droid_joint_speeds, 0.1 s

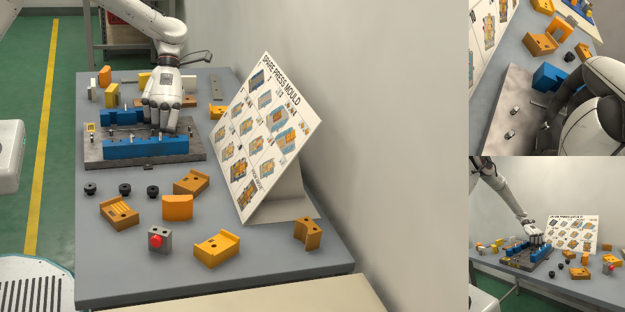R joints -15 31 95 -65 96 105, 596 -6 26, -2 -8 -100, -25 -96 8, 8, tips 24 45 154, 25 86 156, 9 63 93, -14 59 82, -31 58 74. Torso joints 468. Base. Camera 409 -1281 750, 24 82 -52, 97 -25 6

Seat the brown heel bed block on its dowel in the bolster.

[0.00, 0.00, 0.00, 0.00, 0.00, 0.00, 0.94, 0.000, 0.000, 0.000, 0.000, 0.000, 0.000, -0.010, -0.001, 0.050, 0.000, 0.000, 0.000, 0.008, -0.006, 0.056, 0.000, 0.000, 0.000, 0.00]
